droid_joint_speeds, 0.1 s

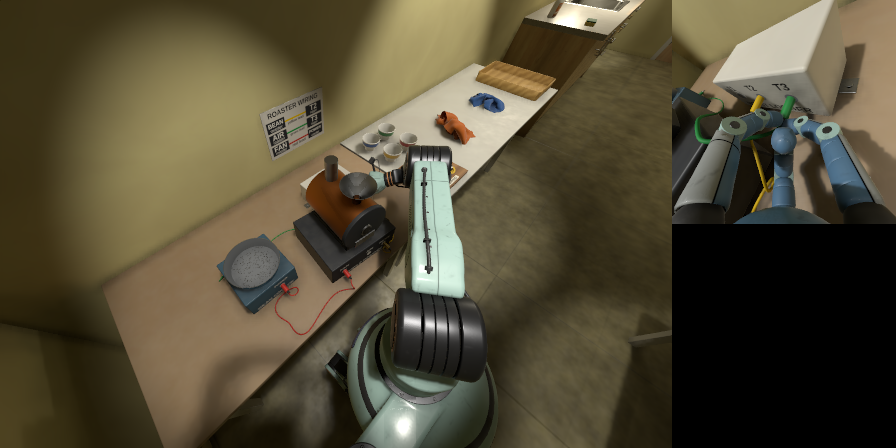R joints 54 78 58 75 80 14, 494 -367 46, 68 61 -40, 1 -55 -83, 9, tips 0 -10 144, -1 6 142, 18 -10 95. Torso joints 282. Base. Camera 25 161 772, 42 -40 -82, -68 -73 0

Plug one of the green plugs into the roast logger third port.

[0.00, 0.00, 0.00, 0.00, 0.00, 0.00, 1.00, 0.000, -0.071, 0.023, 0.010, 0.013, 0.013, 0.000, 0.000, 0.000, 0.000, 0.000, 0.000, 0.00]
